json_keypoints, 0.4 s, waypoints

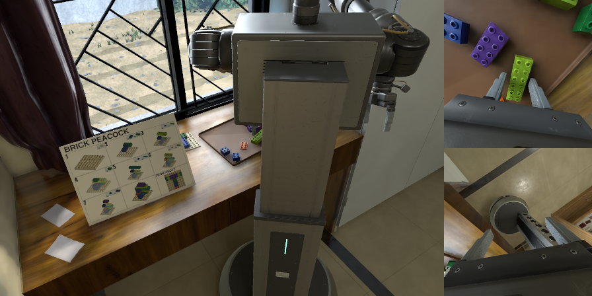R 251 -314 217, -35 1 -94, -87 -37 32, 110. L 403 124 25, 0 0 -100, -48 -88 0, 47. Base. Camera -810 65 924, 77 15 -63, 15 -99 -5
{"right": {"points": [293.3, -314.4, 328.8, 307.5, -289.4, 195.4, 194.5, -337.8, 237.7]}, "left": {"points": [403.6, 124.8, 145.2, 387.1, 94.8, 25.3, 419.2, 154.1, 25.1]}, "base": [0.0, 0.0, 0.000]}

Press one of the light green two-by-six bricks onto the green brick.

{"right": {"points": [293.3, -314.4, 328.8, 307.5, -289.4, 195.3, 194.5, -337.8, 237.6]}, "left": {"points": [403.1, 124.8, 143.1, 396.4, 112.4, 23.1, 409.4, 136.5, 23.0]}}
